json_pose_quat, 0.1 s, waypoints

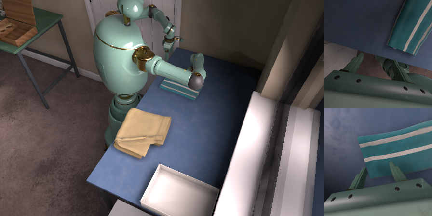R 407 -294 77, -1 0 -100, -54 84 0, 64. L 367 -19 150, 0 -1 -100, -76 -65 0, 81. Base. Camera -404 -1280 1338, 31 55 -77, 87 -49 0
{"right": {"position": [0.407, -0.294, 0.077], "rotation": [0.004, 0.284, -0.959, -0.001], "gripper": 0.064}, "left": {"position": [0.367, -0.019, 0.150], "rotation": [0.003, 0.907, -0.421, 0.001], "gripper": 0.081}, "base": [0.000, 0.000, 0.000]}

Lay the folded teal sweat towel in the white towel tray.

{"right": {"position": [0.407, -0.291, 0.056], "rotation": [0.004, 0.285, -0.959, -0.001]}, "left": {"rotation": [0.002, 0.905, -0.426, 0.000]}}
